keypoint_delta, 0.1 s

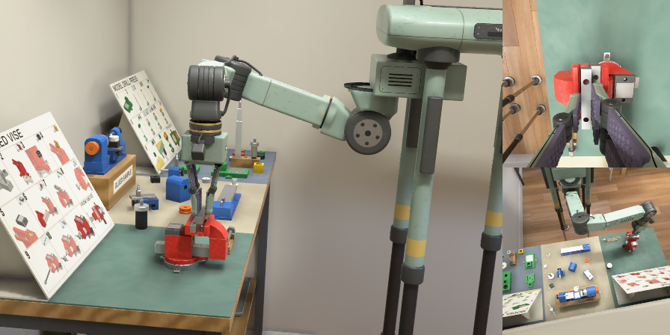R -78 425 1379, 0 100 0, -99 0 11, 11. Base. Camera 1355, 1 24 97, 100 -4 0

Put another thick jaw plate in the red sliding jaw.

R500501500489500501511500499 B500500500
